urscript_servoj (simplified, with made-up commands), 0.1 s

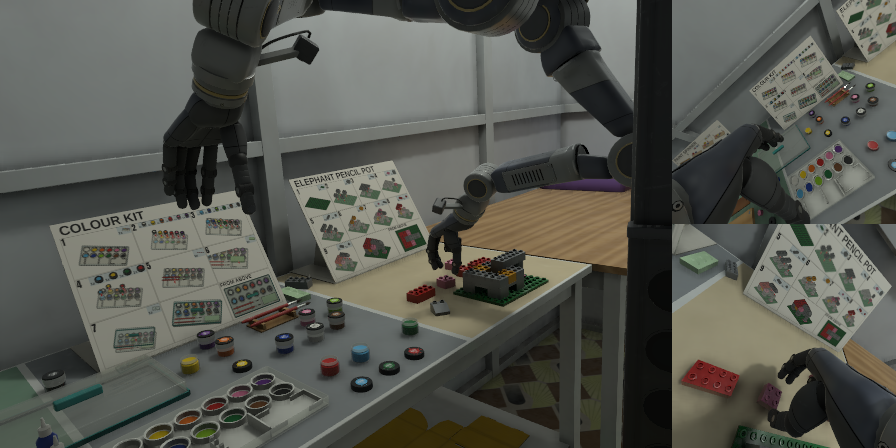R joints 24 -30 -12 107 -20 -42 24, 323 -254 51, 0 0 -100, 88 -48 0, 44, tips 15 17 124, 24 76 125, 6 77 125, -10 40 66, -21 39 60. L joints -2 102 102 113 -68 -98 -129, 363 400 330, 0 0 -100, -95 30 0, 96, tips 15 12 123, 21 -106 124, 4 -106 125, -13 -107 122, -28 -104 102. Torso joints 732. Base. Camera -95 856 422, 53 -82 -21, -85 -52 -9
right: servoj([0.4170, -0.5292, -0.2009, 1.8697, -0.3551, -0.7345, 0.4170])
right: rq_move(138)
right: set_thumb([0.015, 0.017, 0.124])
right: set_index([0.024, 0.076, 0.125])
right: set_middle([0.006, 0.077, 0.125])
right: set_ring([-0.010, 0.040, 0.066])
right: set_little([-0.021, 0.039, 0.060])
left: servoj([-0.0280, 1.7814, 1.7737, 1.9761, -1.1819, -1.7090, -2.2454])
left: rq_move(0)
left: set_thumb([0.015, 0.012, 0.123])
left: set_index([0.021, -0.106, 0.124])
left: set_middle([0.004, -0.106, 0.125])
left: set_ring([-0.013, -0.107, 0.122])
left: set_little([-0.028, -0.104, 0.102])
set_torso([0.732])
set_base([0.000, 0.000, 0.0000])

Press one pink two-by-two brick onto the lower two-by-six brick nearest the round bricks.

right: servoj([0.4236, -0.5172, -0.1985, 1.8058, -0.3662, -0.6837, 0.4333])
right: rq_move(137)
right: set_ring([-0.010, 0.040, 0.067])
